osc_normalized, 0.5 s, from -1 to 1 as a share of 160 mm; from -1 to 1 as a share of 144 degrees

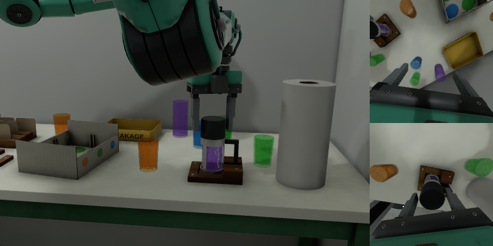R 560 7 119, -1 0 -100, 90 -43 -1, 67. L 622 238 225, 0 0 -100, 0 100 0, 110. Base. Camera -6 -561 326, 63 74 -25, 76 -65 1

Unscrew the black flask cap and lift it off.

[0.001, -0.004, -0.002, -0.001, -0.001, -0.006, 0.06, 0.000, 0.000, 0.000, 0.000, 0.000, 0.000, -1.00, 0.000, 0.000, 0.000]
